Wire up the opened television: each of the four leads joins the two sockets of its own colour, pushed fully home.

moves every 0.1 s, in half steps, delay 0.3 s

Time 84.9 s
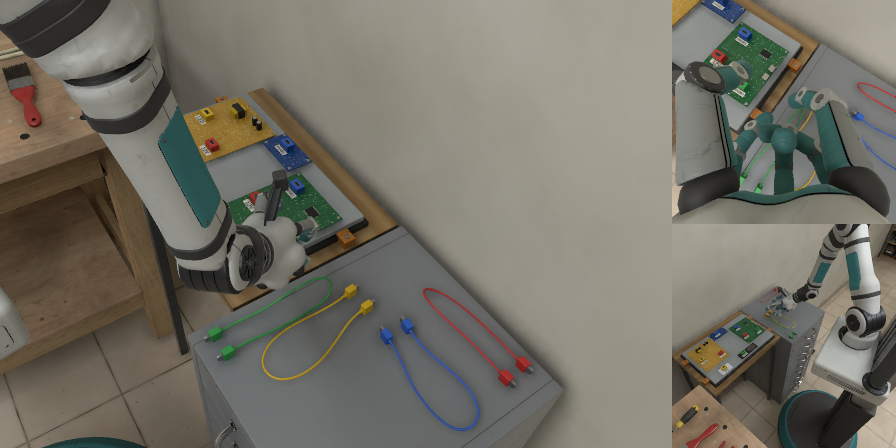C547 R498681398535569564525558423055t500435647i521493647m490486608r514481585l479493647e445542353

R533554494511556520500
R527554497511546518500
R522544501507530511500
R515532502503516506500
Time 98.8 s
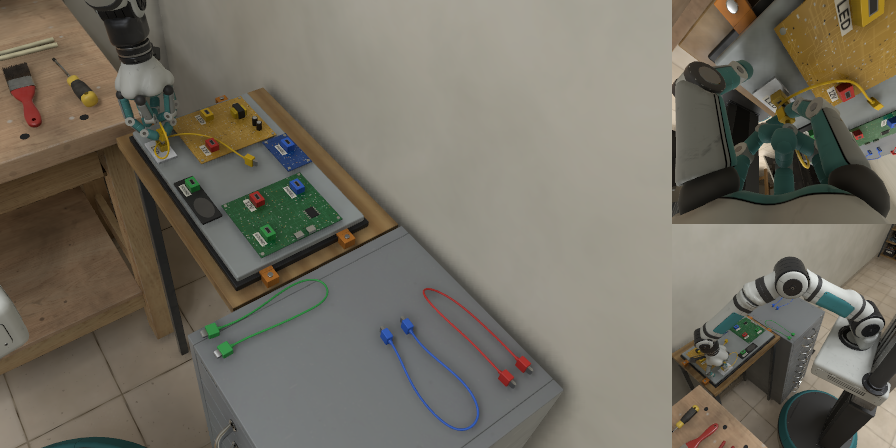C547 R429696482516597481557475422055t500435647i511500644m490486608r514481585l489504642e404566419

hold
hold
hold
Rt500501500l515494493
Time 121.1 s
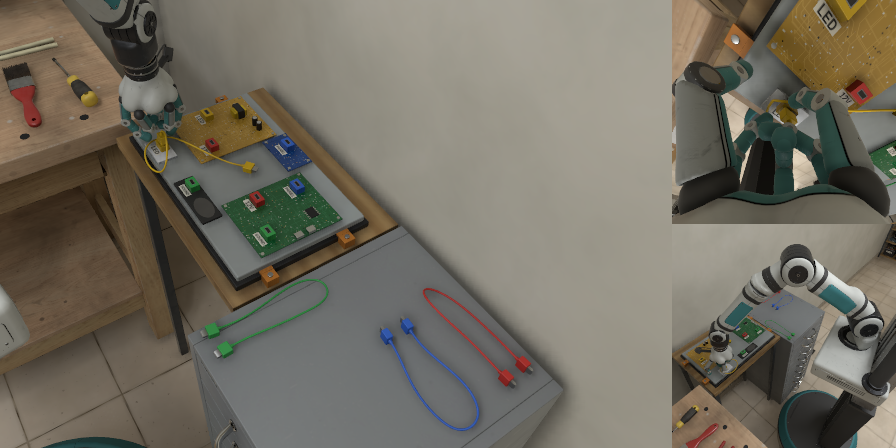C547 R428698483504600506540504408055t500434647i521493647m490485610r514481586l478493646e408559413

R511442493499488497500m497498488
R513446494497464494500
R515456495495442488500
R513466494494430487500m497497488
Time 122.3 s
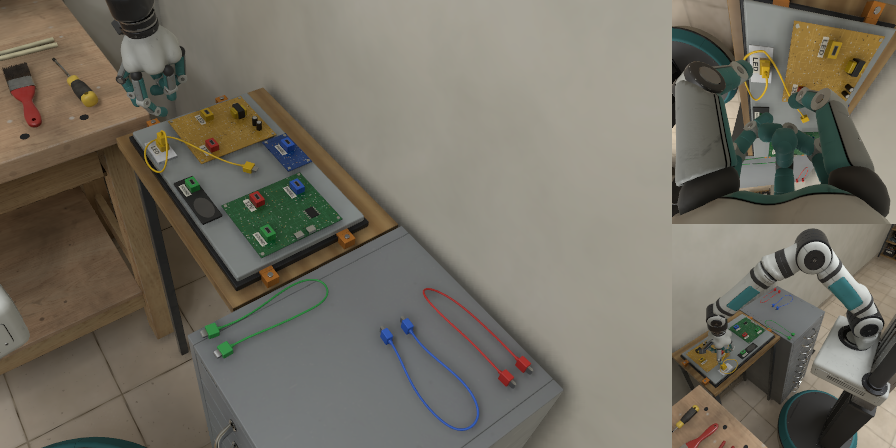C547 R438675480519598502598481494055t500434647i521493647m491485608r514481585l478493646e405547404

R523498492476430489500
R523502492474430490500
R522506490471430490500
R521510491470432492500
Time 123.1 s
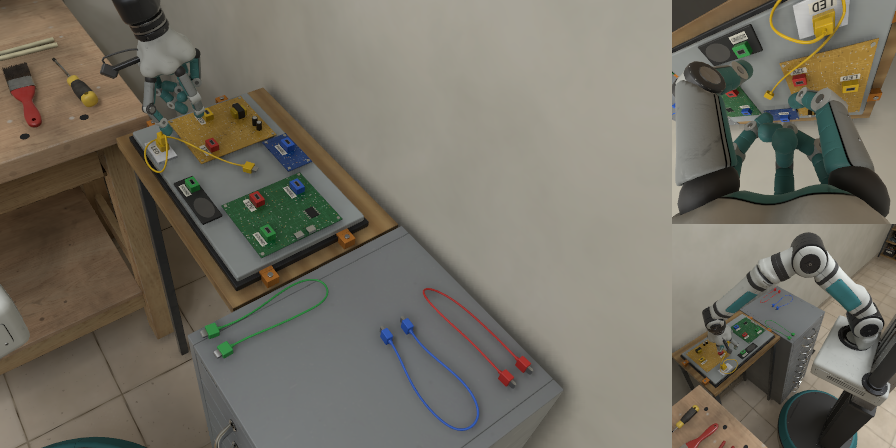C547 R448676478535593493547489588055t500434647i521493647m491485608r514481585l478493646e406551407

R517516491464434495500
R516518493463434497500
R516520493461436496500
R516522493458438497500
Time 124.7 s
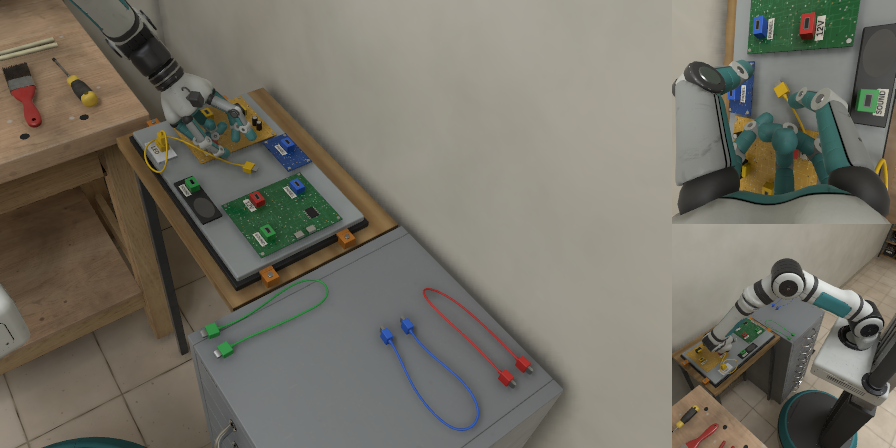C547 R461694474561577480428564526055t500434647i521493647m491485608r514481585l478493646e407569420

hold
R505504496
R510512494501502498500
R517522494501508494500
R523528492501510489500
R524530491502508492500
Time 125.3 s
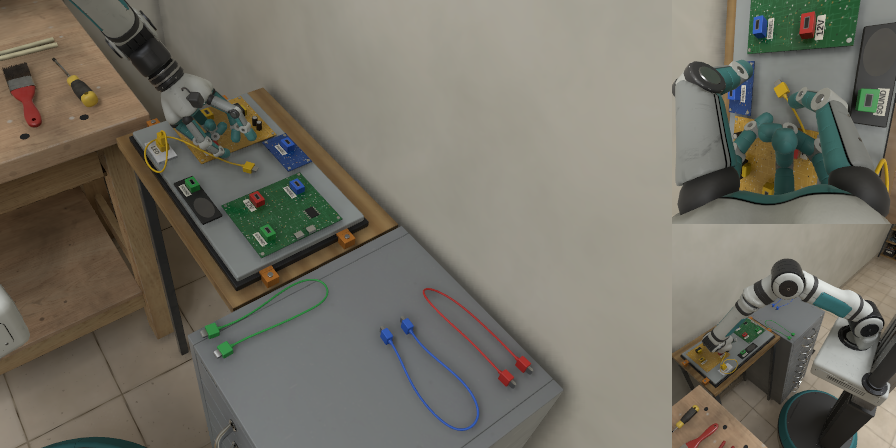C547 R462695473561577480428564527055t500434647i521493647m491485608r514481585l478493646e408571420

R522526490502504497500
R517518491501502498500
R511512493
hold
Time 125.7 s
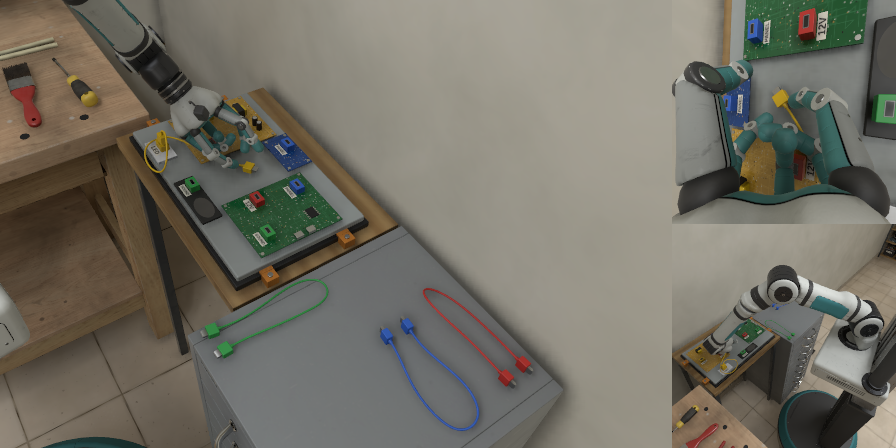C547 R467701472564574477433567531055t500434647i521493647m491485608r514481585l478493646e410577423

R502500497
hold
hold
hold
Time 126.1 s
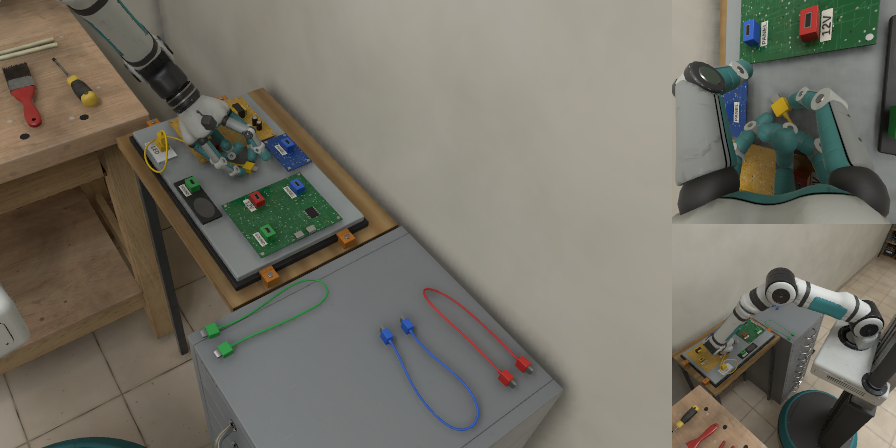C547 R469704471564573477434568532055t500434647i521493647m491485608r514481585l478493646e411579423

R499496497
Ri501501500
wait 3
Ri491502500l509502500
Ri488503498l511503498
Ri488503497l512503497
Ri486505494l514504494
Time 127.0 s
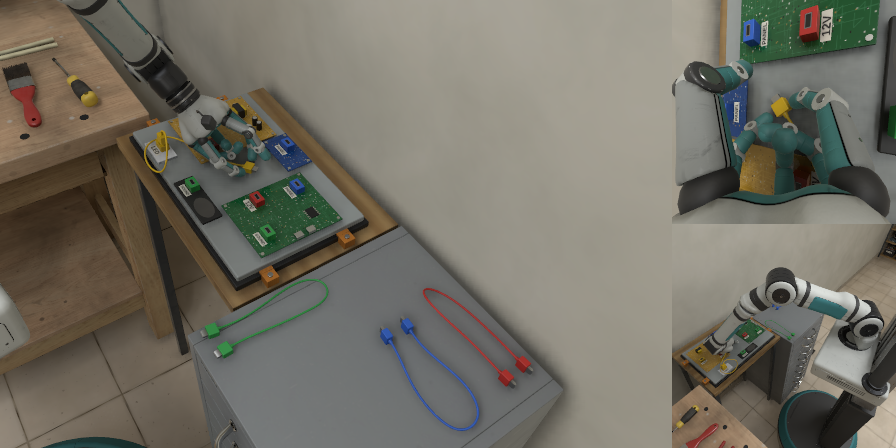C547 R469704471564573477434568532055t500434647i521494647m491485608r514481585l479494647e411579423

Ri486505493l514504494
hold
Ri486504493
Rl513502493
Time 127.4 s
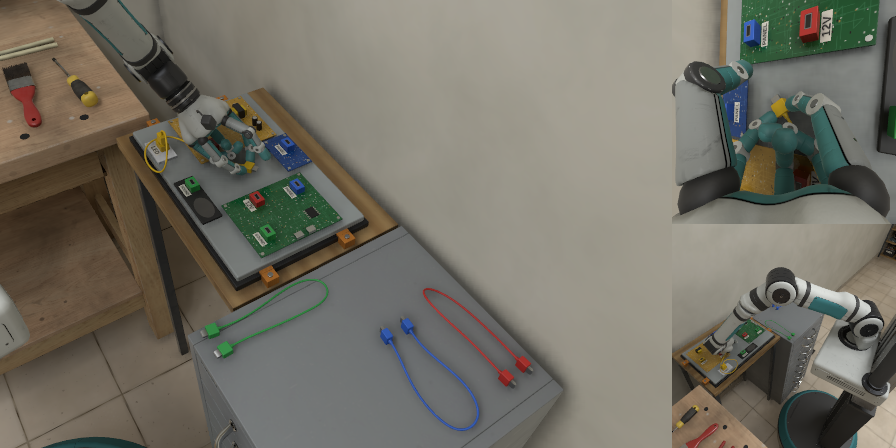C547 R469704471564573477434568532055t500434647i516495648m491485608r514481585l484496647e411579423

hold
hold
R498484499499498502500
R496468502500494504500
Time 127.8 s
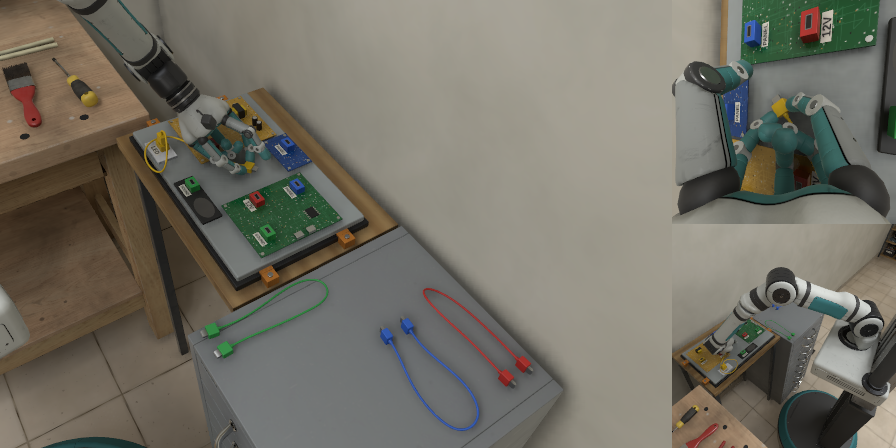C547 R469703471564573477434568532055t500435647i516496648m491485608r514481585l485496647e411579423

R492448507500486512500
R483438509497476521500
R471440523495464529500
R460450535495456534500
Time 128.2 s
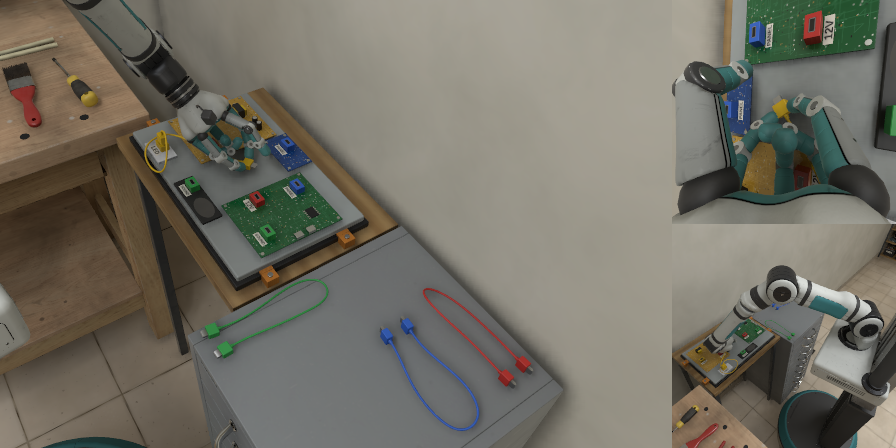C547 R468699472563575479431566529055t500435647i516498648m491485608r514481585l485497647e411573421

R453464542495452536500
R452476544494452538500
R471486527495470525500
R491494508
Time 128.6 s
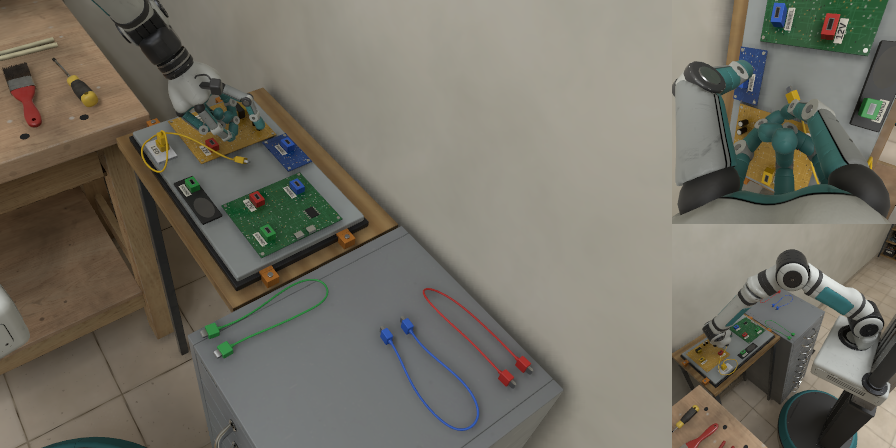C547 R459687480546588493411546500055t500435647i506499643m491485608r514481585l493498643e409560414

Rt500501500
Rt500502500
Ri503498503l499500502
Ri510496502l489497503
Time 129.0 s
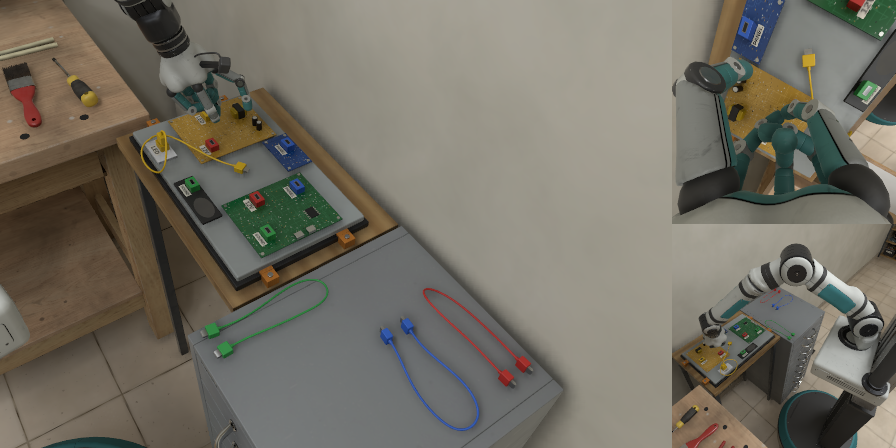C547 R455686484537593497408536487055t500434647i506499643m491485608r514481585l493498643e410559413

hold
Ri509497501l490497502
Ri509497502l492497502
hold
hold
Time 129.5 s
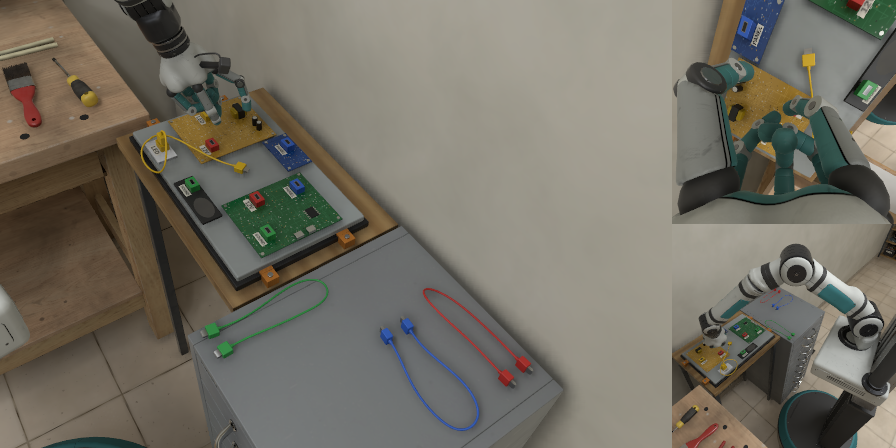C547 R455686484537593497408536487054t500436647i514496645m491485608r514481585l485495645e410559413

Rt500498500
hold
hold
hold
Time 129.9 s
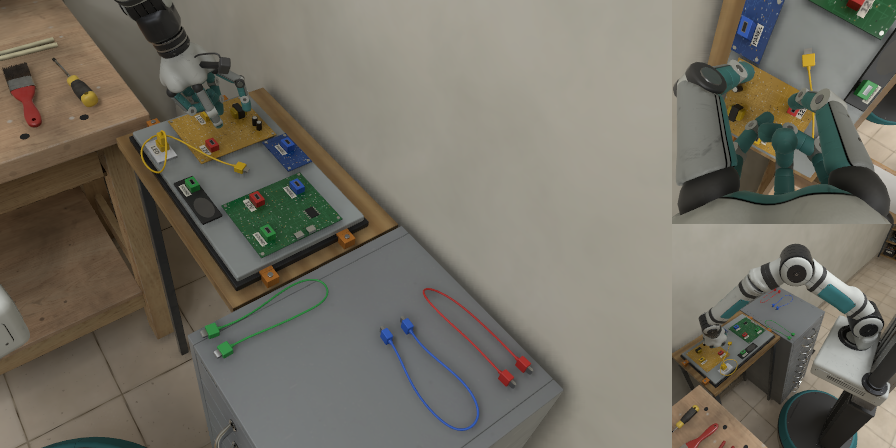C547 R455686484537593497408536487055t500435647i521493647m491485608r514481585l479493647e410559413

R501502489499508497500
R503506479501520494500
R503510470502534488500
R504512465505544482500
R505516464507546479500
R507518467507542479500
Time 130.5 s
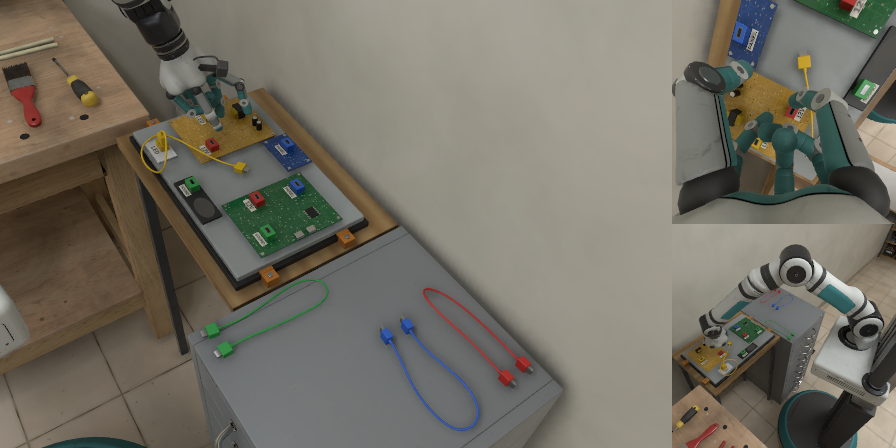C547 R455687482539592493408539497055t500434647i521493647m491485608r514481585l479493647e409560414

R508520474504528484500
R510516483502514492500
R506510490
hold
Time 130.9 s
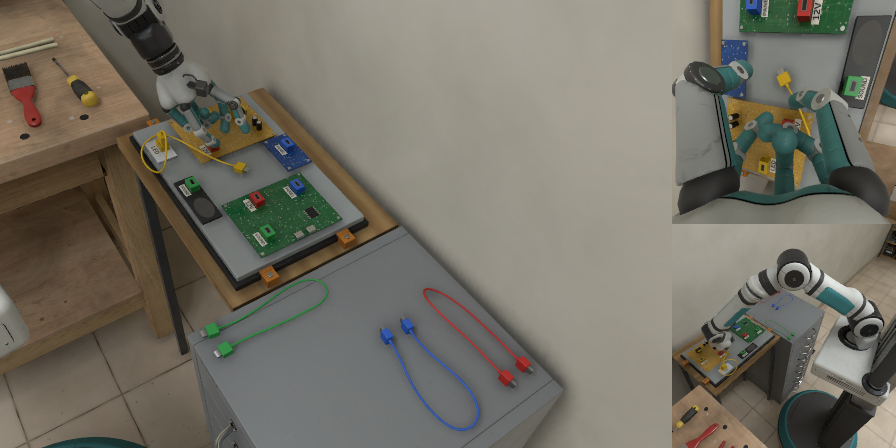C547 R457691474549586483419552527055t500434647i521493647m491485608r514481585l479493647e408564417

hold
hold
hold
R504504493501498498500
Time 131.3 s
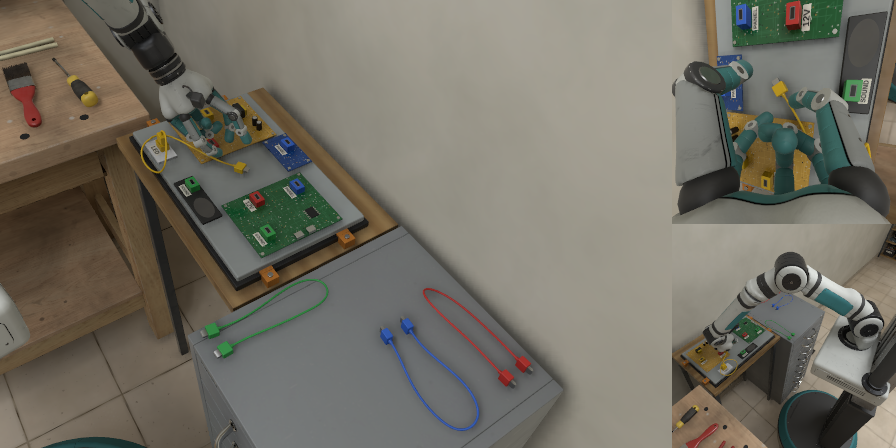C547 R458693473550585482421553530055t500434647i521493647m491485608r514481585l479493647e409565417

R508512491501496498500
R513522489500490496500
R519528488499486493500
R519532488501488494500
R518528489502492497500
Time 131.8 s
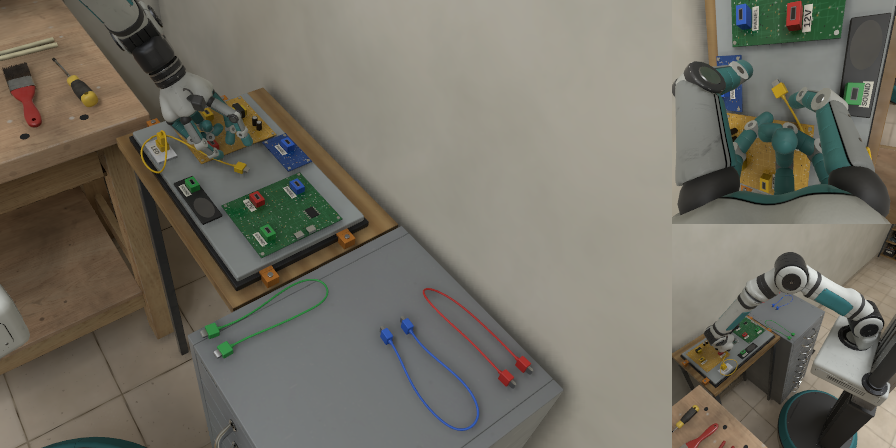C547 R459695472551584483421554529055t500434647i521493647m491485608r514481585l479493647e409566418

R516520493
R510514494
R505506496
hold
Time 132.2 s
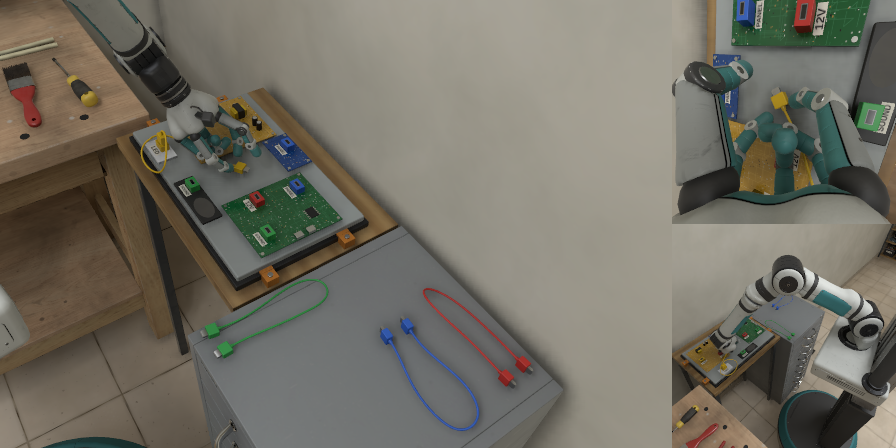C547 R463702471555582488421557523055t500434647i521493647m491485608r514481585l479493647e411569419

hold
hold
hold
Ri491503500l509503499
Ri489504498l512504497
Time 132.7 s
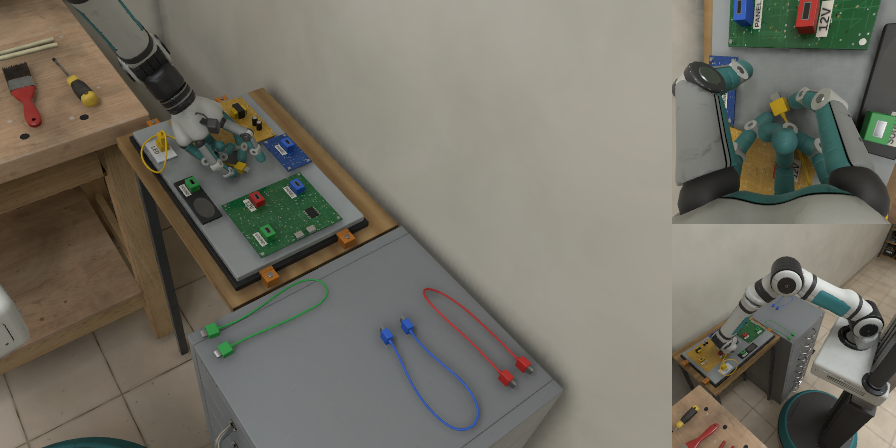C547 R464704470555582488421557523055t500434647i521493647m491485608r514481585l479493647e412570419

Ri488504497l512504496
Ri486505494l514504494
Ri486505493l515504493
R501500498i486505493l514503493
Rl514502493
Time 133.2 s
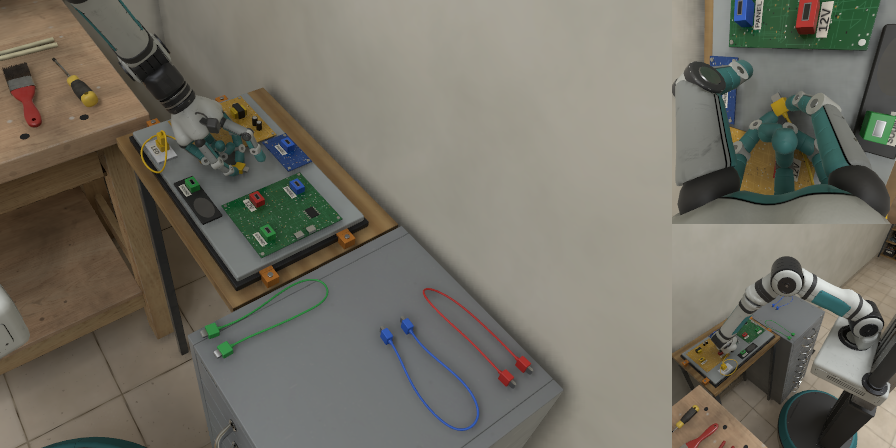C547 R464703470556582488421557523055t500434647i516495648m491485608r514481585l485496647e412570419

hold
Rl514501493
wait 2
R498484499
R496464502500494504500
R490444510498482512500
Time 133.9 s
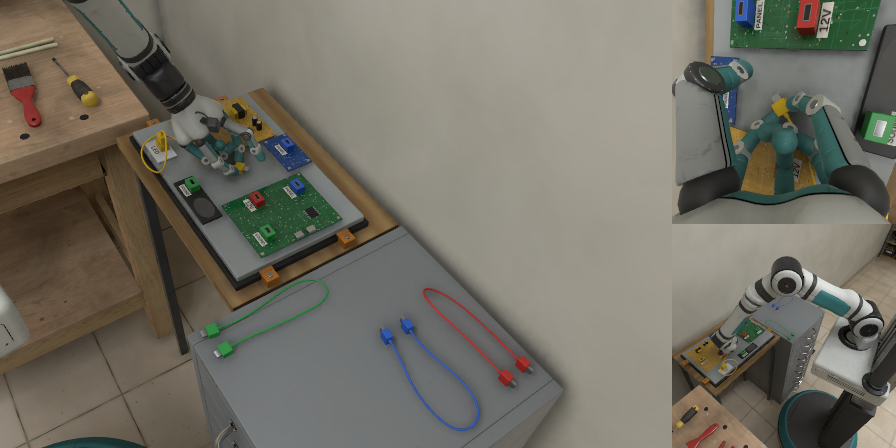C547 R464703470556582488421557523055t500434647i516495648m491485608r514481585l485497647e412570419

R481436517495472520500
R468440532494464527500
R458452545493456533500
R450468555494452535500
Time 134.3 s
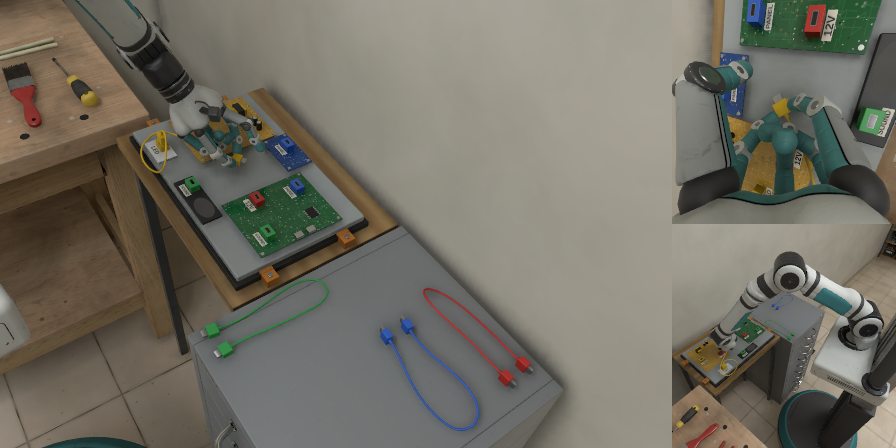C547 R463695473551585491416552514055t500434647i517497648m491485608r514481585l486498647e411561414

R449478556494450535500
R446490559491450536500
R446498563491450536500
R452510560493456533500
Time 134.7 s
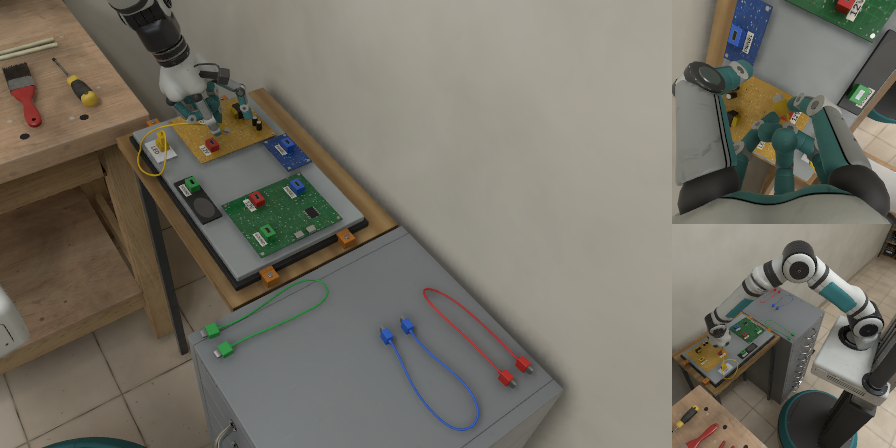C547 R452686483531595500406530482055t500434647i517497648m491485608r514481585l486498647e410557412

R463522553496464528500
R481530537498476520500
R496530519500488509500
R504520505
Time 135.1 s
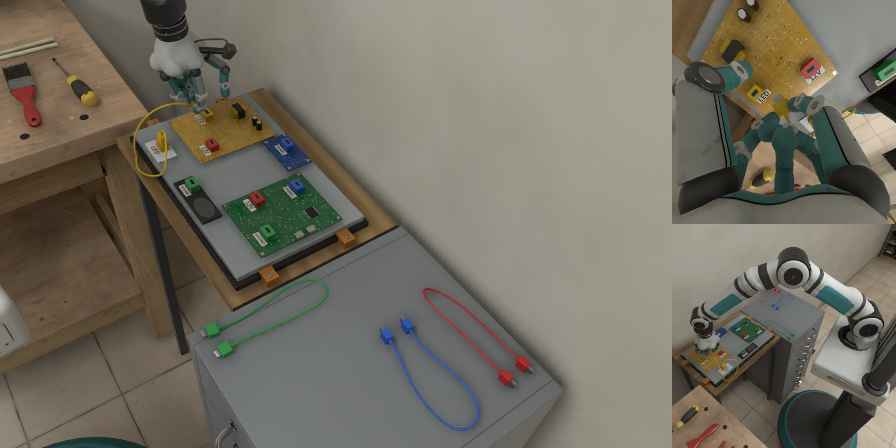C547 R441687497507600501414506450055t500434647i517497648m491485608r514481585l486498647e412567418

hold
hold
hold
hold
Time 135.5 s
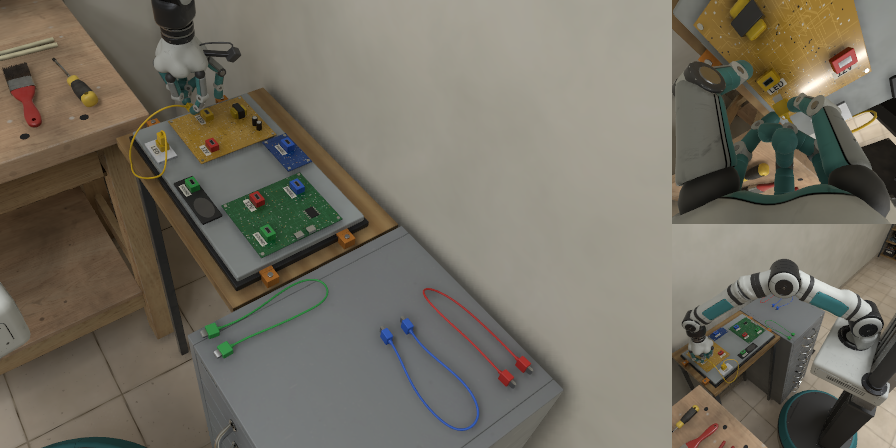C547 R440693502500600500418500443055t500434647i517497648m491485608r514481585l486498647e413573420

R501506498497498505500
R501514498495494509500
R504518500495494509500
R507514504496496507500
R511504504
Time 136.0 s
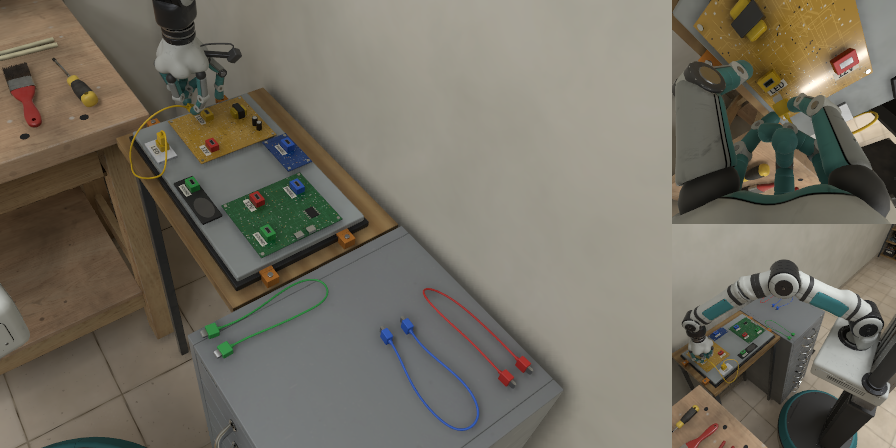C547 R440694502498600499419498442055t500434647i517497648m491485608r514481585l486498647e415576421

R513494505
R514488508
R514490508
R515492506
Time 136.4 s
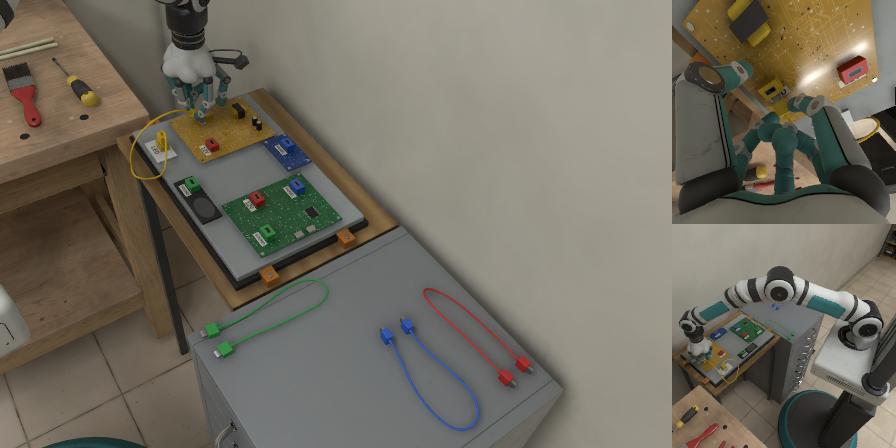C547 R442696503494600496420493440055t500434647i517497648m491485608r514481585l486498647e417581422

R515496506
hold
R503496499
R498492496
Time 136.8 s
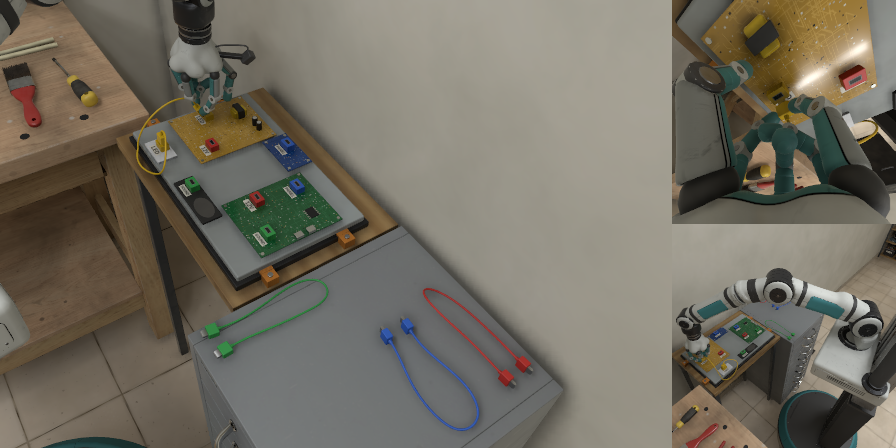C547 R444695505494600496420493440055t500434647i517499648m491485608r514481585l486498647e418584423

R496488495
R499484497498502503500
R508484502493506508500
R516490504489512512500
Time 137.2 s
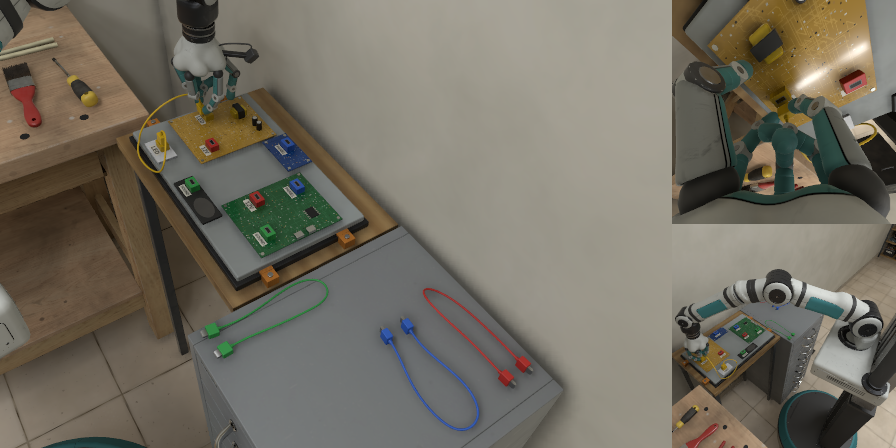C547 R445694505494600496420493440055t500434647i517499648m491485608r514481585l486498647e418583423

R517498507486514513500
R513500505490510510500
R509502500494506506500
R504498498
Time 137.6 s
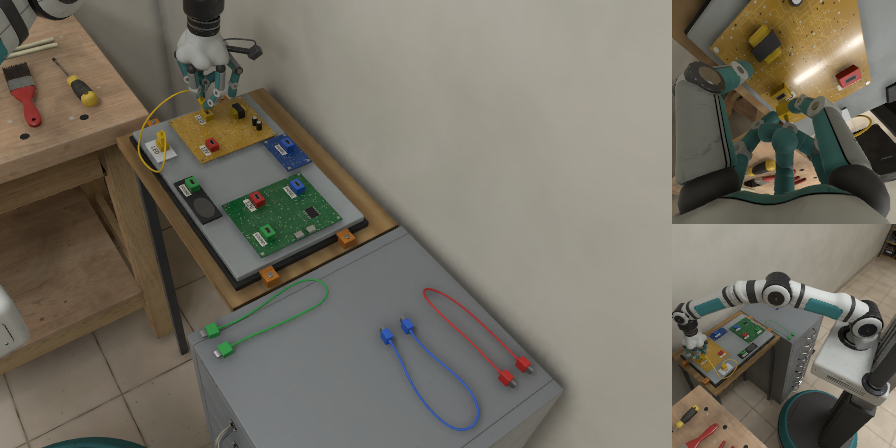C547 R447692506487599491418484446055t500434647i517499648m491485608r514481585l486497647e421594424

hold
hold
hold
hold
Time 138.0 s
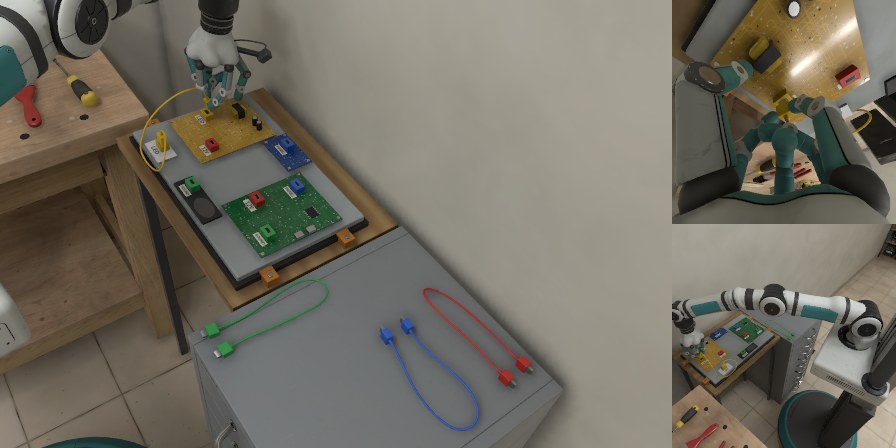C547 R448693507483598487416479450055t500434647i517499648m491485608r514481585l486497647e422601425

hold
R492498493503498499500
R485498487505494496500
R476496482509488492500
R473496478515486490500
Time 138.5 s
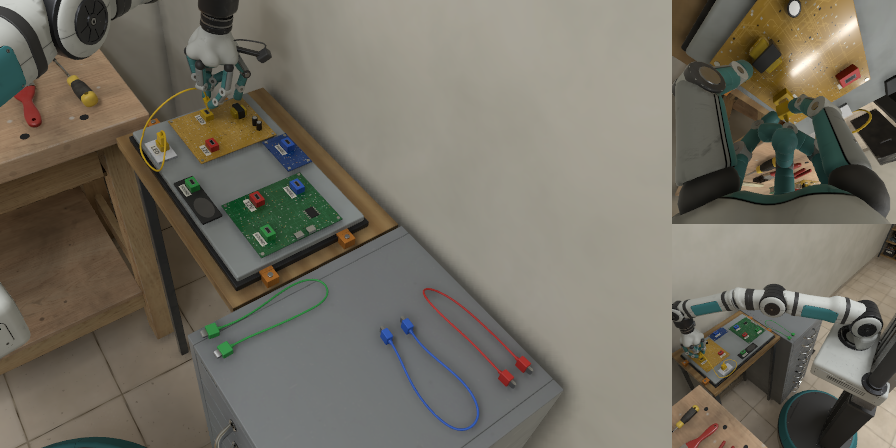C547 R448693507483598487416479449055t500434647i517499648m491485608r514481585l486497647e422599425

R479504481515486490500
R486510488511488493500
R498510496506492497500
R510506503
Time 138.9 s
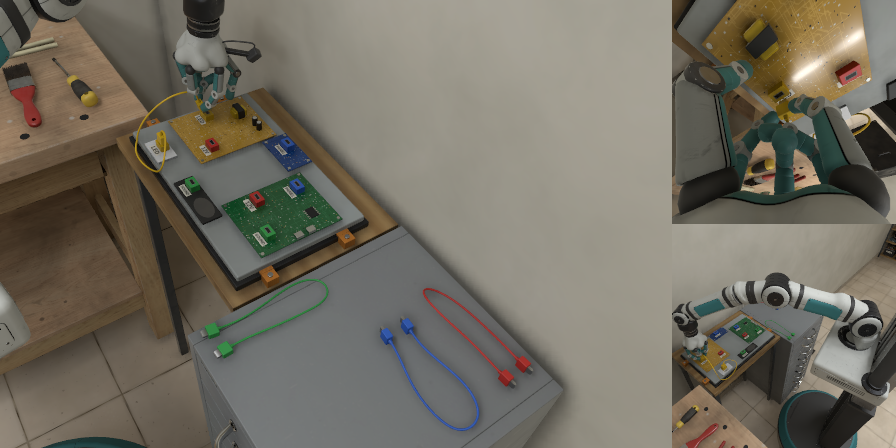C547 R444693504490599494420489441055t500434647i517499648m491485608r514481585l486497647e418582422

R515502506
R511498504
R506496501501500498500
hold
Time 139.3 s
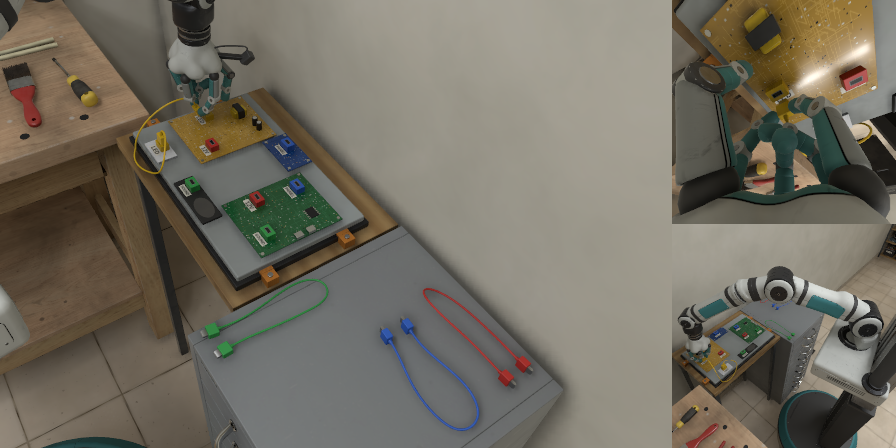C547 R444696505493600498423493437055t500434647i517499648m491485608r514481585l486497647e418583422

R498492496
R496488495500500500500
R501484498496500502500
R506482501492500507500
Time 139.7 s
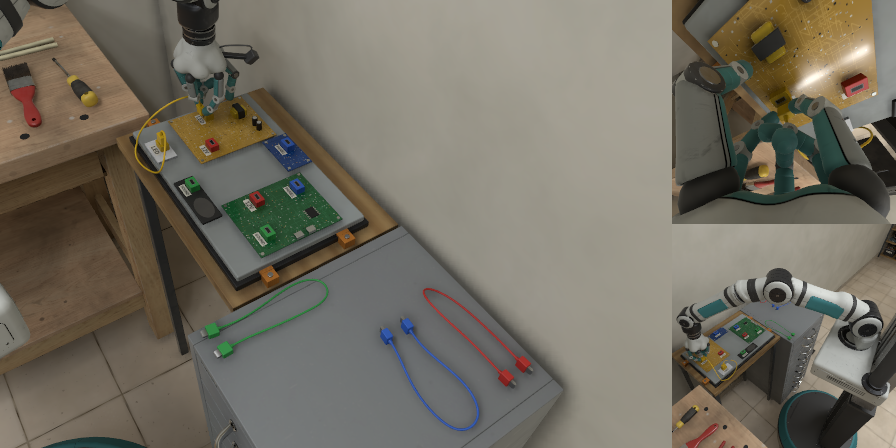C547 R445696505493600498423493437055t500434647i517500648m491485608r514481585l486497647e418583422

R513490505489500512500
R517498507486500513500
R515502506490500510500
R508500502494500506500
